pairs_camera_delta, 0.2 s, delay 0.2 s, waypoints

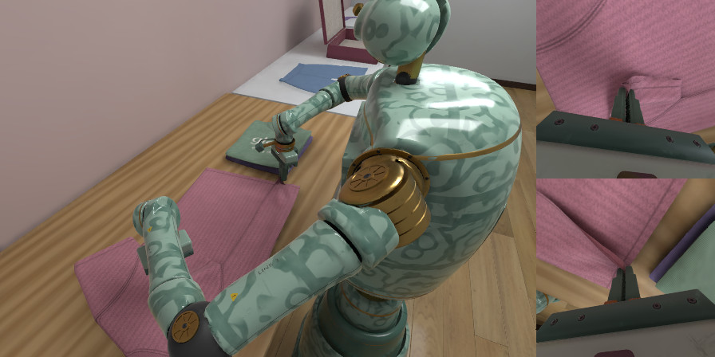R 54 -6 1134, -1 80 60, -41 -55 73, 2. L -236 238 781, -5 76 65, 83 -32 45, 3. Base. Camera 725, 2 -80 -61

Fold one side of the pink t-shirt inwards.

R: position x=+6 y=-11 z=-8 rotation rx=+0.1 ry=+0.0 rz=+0.1 grip=-2 | L: position x=+21 y=-18 z=-32 rotation rx=+2.7 ry=-2.9 rz=-0.2 grip=-1 | base forward=+0 left=+0 turn_left=+0.0
